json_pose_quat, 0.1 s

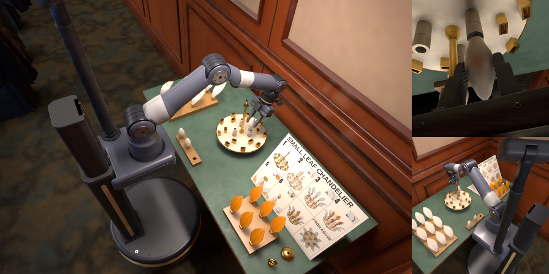R 572 -98 134, -47 -4 -88, 8 -100 0, 34. Base. Camera -55 -752 1096, 31 55 -78, 88 -48 1
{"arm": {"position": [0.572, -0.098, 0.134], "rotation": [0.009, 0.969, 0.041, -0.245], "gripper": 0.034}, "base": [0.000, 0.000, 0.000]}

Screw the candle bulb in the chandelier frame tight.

{"arm": {"position": [0.572, -0.099, 0.133], "rotation": [-0.041, 0.957, -0.157, -0.242], "gripper": 0.020}}
